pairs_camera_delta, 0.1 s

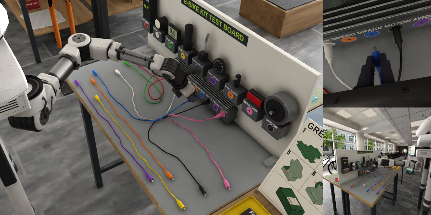R 126 -39 1512, 42 47 77, 53 56 -64, 12. Base. Camera 1036, 0 -75 -67

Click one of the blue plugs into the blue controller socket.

position x=+12 y=-5 z=+6 rotation rx=+0.2 ry=+0.2 rz=-0.2 grip=-12
